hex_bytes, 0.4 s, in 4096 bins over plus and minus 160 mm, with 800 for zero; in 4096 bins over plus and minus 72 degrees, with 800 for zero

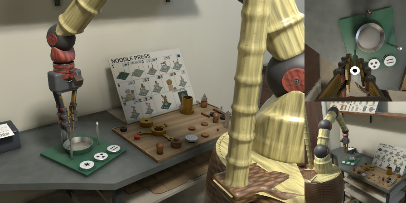R -266 426 912, 0 100 -1, 70 0 71, 16. Base. Camera 1372, 0 35 94, 100 -1 0

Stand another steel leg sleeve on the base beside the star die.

8008009CE800800800FFD800800800
